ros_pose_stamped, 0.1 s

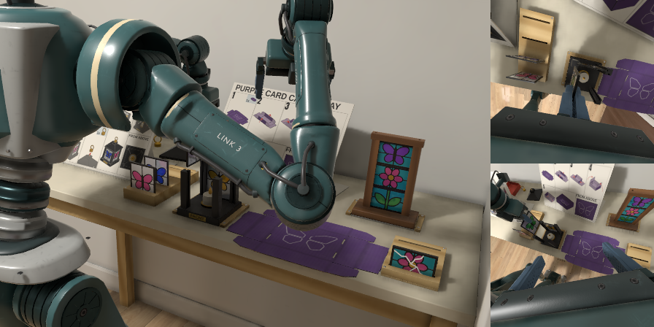R 318 -373 1166, 56 31 -77, 48 -87 -1, 110. L 429 -88 1006, 10 1 -99, 0 -100 -1, 3. Base. Camera -538 -705 1352, 84 41 -35, 46 -89 5
right_pose: {position: {x: 0.3180, y: -0.3730, z: 1.1661}, orientation: {x: -0.911, y: -0.234, z: -0.328, w: 0.089}}
right_gripper: {position: 0.1100}
left_pose: {position: {x: 0.4292, y: -0.0880, z: 1.0055}, orientation: {x: -0.999, y: -0.001, z: -0.052, w: 0.005}}
left_gripper: {position: 0.0030}
base: {forward: 0.0000, left: 0.0000, turn_left: 0.000}

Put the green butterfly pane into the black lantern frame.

left_pose: {position: {x: 0.4274, y: -0.0894, z: 1.0005}, orientation: {x: -0.999, y: -0.001, z: -0.051, w: 0.005}}
left_gripper: {position: 0.0000}
base: {forward: -0.0001, left: 0.0000, turn_left: 0.000}
